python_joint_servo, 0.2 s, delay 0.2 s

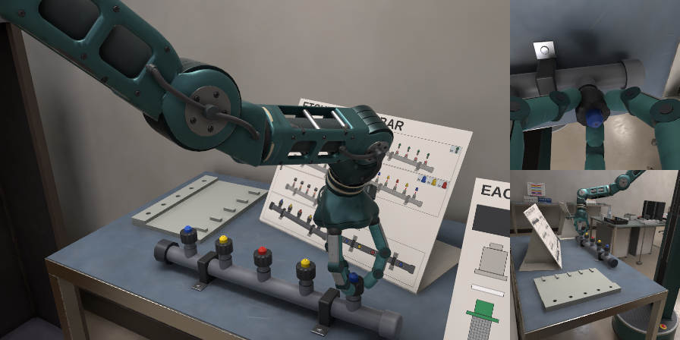R joints -1 38 39 26 -77 90, 569 21 91, -3 -25 -97, -8 -97 25, 26, tips 0 -23 152, 16 9 152, -18 11 152. Torso joints 834. Base. Camera 120 -509 556, 44 82 -37, 87 -49 -6
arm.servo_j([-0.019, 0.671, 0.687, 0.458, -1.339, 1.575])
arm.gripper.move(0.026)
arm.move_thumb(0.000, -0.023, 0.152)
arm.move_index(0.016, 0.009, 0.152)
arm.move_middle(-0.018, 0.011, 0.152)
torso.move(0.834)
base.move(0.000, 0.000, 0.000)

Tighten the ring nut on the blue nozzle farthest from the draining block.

arm.servo_j([-0.036, 0.606, 0.813, 0.240, -1.029, 2.562])
arm.gripper.move(0.011)
arm.move_thumb(0.000, -0.005, 0.143)
arm.move_index(-0.006, -0.003, 0.138)
arm.move_middle(0.007, -0.002, 0.137)
